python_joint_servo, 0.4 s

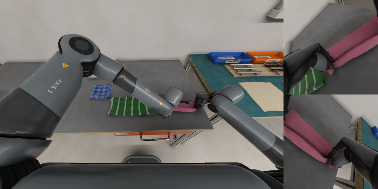R joints -17 63 -2 131 44 -70 34, 437 -356 831, -18 0 -98, 98 1 -18, 0, tips 16 36 125, 24 50 125, 6 50 125, -13 47 121. L joints 101 17 -107 107 61 -66 122, 438 -147 828, -17 1 -99, -99 0 17, 0, tips 16 -39 125, 24 -53 126, 6 -55 126, -13 -47 121. Torso joints 613. Base. Head 0 52. Camera 125 0 1361, 62 0 -79, 0 -100 0
right.servo_j([-0.291, 1.104, -0.036, 2.284, 0.775, -1.225, 0.588])
right.gripper.move(0.000)
right.move_thumb(0.016, 0.036, 0.125)
right.move_index(0.024, 0.050, 0.125)
right.move_middle(0.006, 0.050, 0.125)
right.move_ring(-0.013, 0.047, 0.121)
left.servo_j([1.758, 0.295, -1.870, 1.873, 1.073, -1.155, 2.132])
left.gripper.move(0.000)
left.move_thumb(0.016, -0.039, 0.125)
left.move_index(0.024, -0.053, 0.126)
left.move_middle(0.006, -0.055, 0.126)
left.move_ring(-0.013, -0.047, 0.121)
torso.move(0.613)
base.move(0.000, 0.000, 0.000)
head.move(-0.002, 0.908)

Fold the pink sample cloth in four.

right.servo_j([-0.433, 1.017, -0.006, 2.325, 0.578, -1.040, 0.584])
right.move_thumb(0.018, 0.057, 0.117)
right.move_index(0.023, 0.041, 0.121)
right.move_middle(0.006, 0.046, 0.122)
right.move_ring(-0.012, 0.048, 0.120)
left.servo_j([1.779, 0.244, -1.944, 1.911, 0.886, -1.233, 2.313])
left.move_thumb(0.019, -0.060, 0.117)
left.move_index(0.023, -0.041, 0.121)
left.move_middle(0.006, -0.047, 0.122)
base.move(0.000, 0.000, -0.001)
head.move(0.000, 0.908)
